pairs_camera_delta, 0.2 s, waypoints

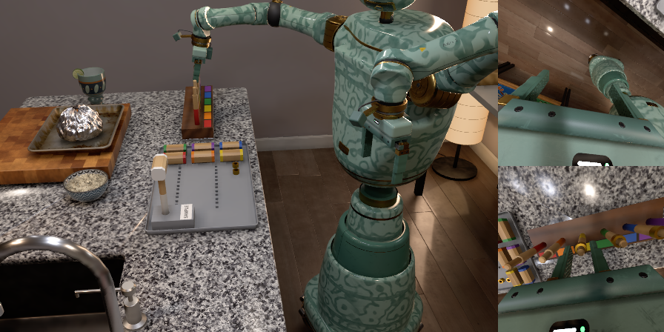R -191 -321 1822, -17 85 50, -7 -52 85, 32. L 284 -4 1088, 2 86 52, -34 -48 81, 110. Base. Camera 837, -2 -86 -52

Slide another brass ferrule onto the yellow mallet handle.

R: position x=+1 y=+0 z=+0 rotation rx=-0.1 ry=+0.0 rz=+0.1 grip=+1 | L: position x=+0 y=+0 z=+0
